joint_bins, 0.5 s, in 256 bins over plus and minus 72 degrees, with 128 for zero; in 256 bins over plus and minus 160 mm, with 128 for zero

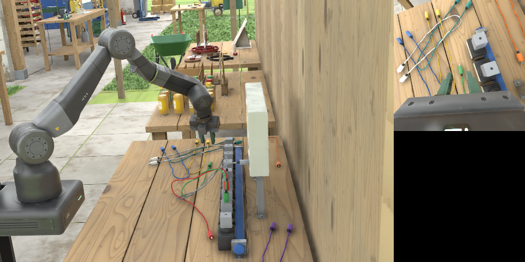R joints -37 57 60 27 47 -56, 600 425 124, 5 45 -89, 98 -21 -6, 33. Torso joints 503. Base. Camera 742 -1509 794, -9 95 -31, 100 7 -7

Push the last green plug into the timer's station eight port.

127 135 127 129 123 117 76 128 128 128 128
